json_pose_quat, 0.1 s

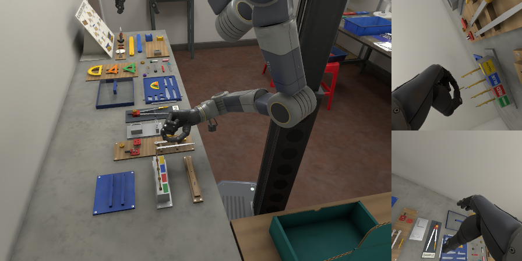R 427 -43 468, 0 0 -100, 100 0 0, 96, tips 15 -12 123, 21 106 124, 4 106 125, -13 107 122, -28 104 102. L 317 196 131, 32 92 -21, -94 33 0, 0, tips 18 -39 106, 19 -51 108, 7 -44 68, -10 -41 61, -22 -40 55. Base. Camera 187 850 700, 5 -78 -62, -100 -7 0
{"right": {"position": [0.427, -0.043, 0.468], "rotation": [0.000, -0.707, -0.707, 0.001], "gripper": 0.096, "thumb": [0.015, -0.012, 0.123], "index": [0.021, 0.106, 0.124], "middle": [0.004, 0.106, 0.125], "ring": [-0.013, 0.107, 0.122], "little": [-0.028, 0.104, 0.102]}, "left": {"position": [0.317, 0.196, 0.131], "rotation": [0.512, -0.451, 0.635, 0.363], "gripper": 0.000, "thumb": [0.018, -0.039, 0.106], "index": [0.019, -0.051, 0.108], "middle": [0.007, -0.044, 0.068], "ring": [-0.010, -0.041, 0.061], "little": [-0.022, -0.040, 0.055]}, "base": [0.000, 0.000, 0.000]}

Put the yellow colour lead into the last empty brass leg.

{"right": {"position": [0.427, -0.043, 0.469]}, "left": {"position": [0.348, 0.195, 0.139], "rotation": [0.537, -0.422, 0.640, 0.353], "thumb": [0.018, -0.042, 0.105], "index": [0.019, -0.049, 0.107], "ring": [-0.011, -0.041, 0.061], "little": [-0.021, -0.040, 0.055]}}
